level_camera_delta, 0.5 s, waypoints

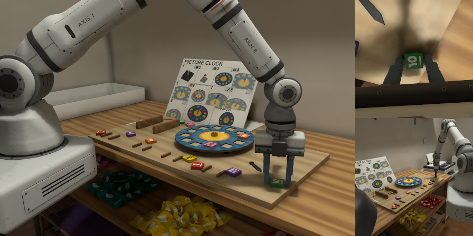R 239 365 719, 1 100 0, 95 -1 -30, 40. Base. Camera 1201, -1 27 96, 100 3 0

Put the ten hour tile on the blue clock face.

R500487500500500500481 B500500500
